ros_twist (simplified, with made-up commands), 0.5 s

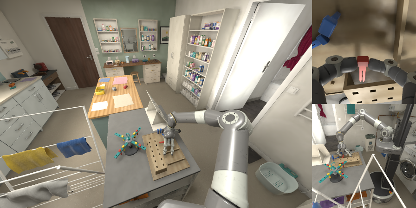R 590 163 920, -10 16 -98, -97 -25 6, 16, tips 0 -23 158, 30 114 166, 0 17 160, -30 109 169. Base. Camera 27 169 1738, 80 12 -58, 14 -99 0

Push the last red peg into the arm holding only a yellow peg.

twist: {linear: {x: -0.022, y: 0.015, z: 0.098}, angular: {x: -0.42, y: -0.02, z: -0.87}}
gripper: {position: 0.000}
thumb: {thumb_x: 0.000, thumb_y: 0.003, thumb_z: -0.002}
index: {index_x: 0.000, index_y: -0.021, index_z: 0.012}
middle: {middle_x: 0.000, middle_y: -0.007, middle_z: -0.003}
ring: {ring_x: 0.000, ring_y: -0.021, ring_z: 0.010}
cmd_vel: {linear: {x: 0.000, y: 0.000}, angular: {z: 0.000}}
